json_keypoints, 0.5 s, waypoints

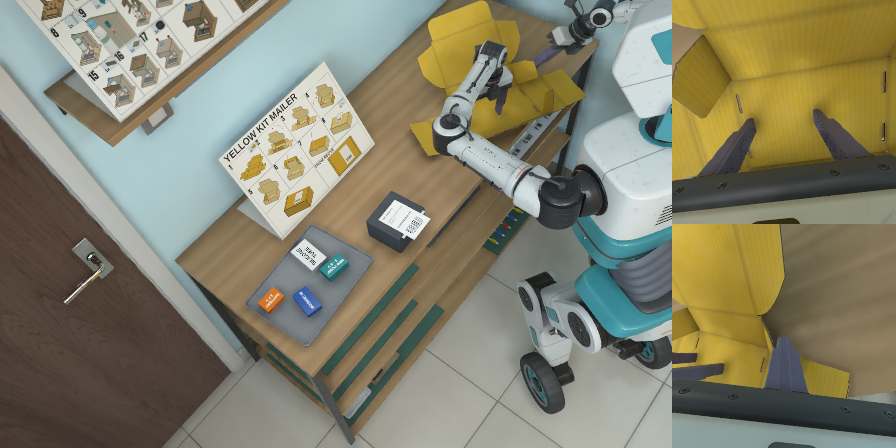R 649 -82 55, 38 47 -80, 11 -88 -46, 0. L 566 131 16, 9 0 -100, 1 -100 0, 91. Base. Camera -531 778 1400, 56 -6 -83, -34 -93 -15
{"right": {"points": [604.2, -138.5, 150.4, 648.2, -73.3, 59.2, 650.5, -90.9, 50.0]}, "left": {"points": [555.3, 130.9, 135.2, 566.7, 75.4, 15.7, 565.5, 186.8, 15.7]}, "base": [0.0, 0.0, 0.000]}

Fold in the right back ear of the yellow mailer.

{"right": {"points": [589.8, -61.7, 161.0, 632.7, 3.8, 69.6, 635.0, -14.1, 60.1]}, "left": {"points": [555.5, 130.4, 123.5, 566.7, 75.1, 3.7, 565.5, 186.7, 4.1]}, "base": [0.0, 0.1, 0.000]}
